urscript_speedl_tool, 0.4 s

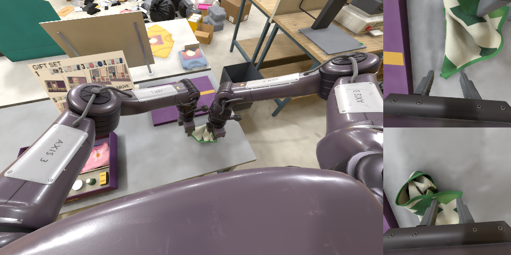R 111 658 335, -1 100 4, 23 4 -97, 37. L -21 664 367, 0 100 0, 26 0 -97, 53. Base. Head -14 60. Camera 693, 0 87 50, 100 0 0

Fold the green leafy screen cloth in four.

speedl(in_tool([0.000, -0.002, 0.017, 0.00, 0.00, 0.00]), a=5) # right
rq_move(176) # right
speedl(in_tool([-0.002, 0.001, 0.008, 0.00, 0.00, 0.00]), a=5) # left
rq_move(132) # left
set_base([0.000, 0.000, 0.000])
set_head([0.00, 0.00])
